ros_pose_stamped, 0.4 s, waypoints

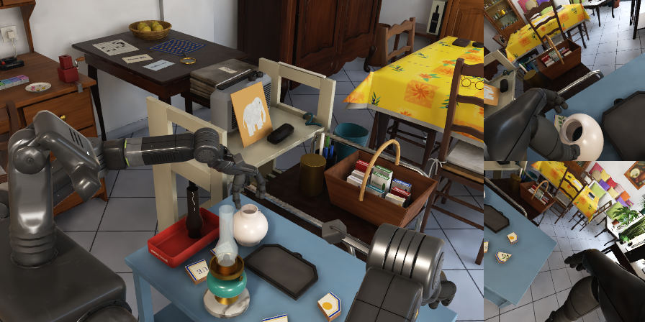R 362 -482 361, 0 0 -100, 100 0 0, 96, tips 15 -12 123, 21 106 124, 4 106 125, -13 107 122, -28 104 102. L 678 71 143, -3 -21 -98, -99 11 0, 65, tips 15 -7 124, 24 -86 125, 6 -87 125, -10 -40 66, -21 -39 60. Base. Camera -165 -614 919, 65 55 -51, 65 -76 2
right_pose: {position: {x: 0.3617, y: -0.4825, z: 0.3606}, orientation: {x: -0.707, y: -0.708, z: 0.000, w: 0.002}}
right_gripper: {position: 0.0960}
right_thumb: {thumb_x: 0.0150, thumb_y: -0.0120, thumb_z: 0.1231}
right_index: {index_x: 0.0211, index_y: 0.1056, index_z: 0.1242}
right_middle: {middle_x: 0.0040, middle_y: 0.1063, middle_z: 0.1253}
right_ring: {ring_x: -0.0125, ring_y: 0.1067, ring_z: 0.1216}
right_little: {little_x: -0.0281, little_y: 0.1044, little_z: 0.1022}
left_pose: {position: {x: 0.6782, y: 0.0708, z: 0.1426}, orientation: {x: 0.663, y: -0.742, z: 0.070, w: 0.079}}
left_gripper: {position: 0.0648}
left_thumb: {thumb_x: 0.0147, thumb_y: -0.0068, thumb_z: 0.1245}
left_index: {index_x: 0.0241, index_y: -0.0863, index_z: 0.1253}
left_middle: {middle_x: 0.0064, middle_y: -0.0870, middle_z: 0.1249}
left_ring: {ring_x: -0.0096, ring_y: -0.0402, ring_z: 0.0659}
left_little: {little_x: -0.0210, little_y: -0.0388, little_z: 0.0597}
base: {forward: 0.0000, left: 0.0000, turn_left: 0.000}

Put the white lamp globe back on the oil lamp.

right_pose: {position: {x: 0.3615, y: -0.4825, z: 0.3606}, orientation: {x: -0.707, y: -0.708, z: 0.000, w: 0.002}}
left_pose: {position: {x: 0.6794, y: 0.0707, z: 0.1205}, orientation: {x: 0.663, y: -0.741, z: 0.070, w: 0.078}}
left_gripper: {position: 0.0650}
left_thumb: {thumb_x: 0.0146, thumb_y: -0.0069, thumb_z: 0.1245}
left_index: {index_x: 0.0241, index_y: -0.0865, index_z: 0.1253}
left_middle: {middle_x: 0.0064, middle_y: -0.0871, middle_z: 0.1249}
left_ring: {ring_x: -0.0097, ring_y: -0.0402, ring_z: 0.0661}
left_little: {little_x: -0.0208, little_y: -0.0396, little_z: 0.0588}
base: {forward: 0.0000, left: -0.0001, turn_left: 0.000}
